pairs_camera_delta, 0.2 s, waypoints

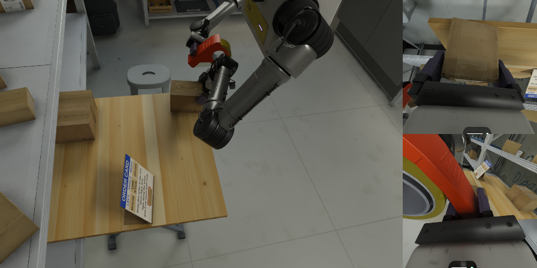R -17 -343 1255, -4 78 -63, -85 -36 -39, 30. L -3 -176 1245, -56 50 66, 0 80 -60, 94. Base. Camera 1079, 7 -60 -80

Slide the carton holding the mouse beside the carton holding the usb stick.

R: position x=-1 y=+0 z=-1 rotation rx=-0.1 ry=+0.2 rz=-0.2 grip=-30 | L: position x=-2 y=+2 z=+2 rotation rx=+0.1 ry=+0.1 rz=+0.0 | base forward=+0 left=+0 turn_left=+0.0
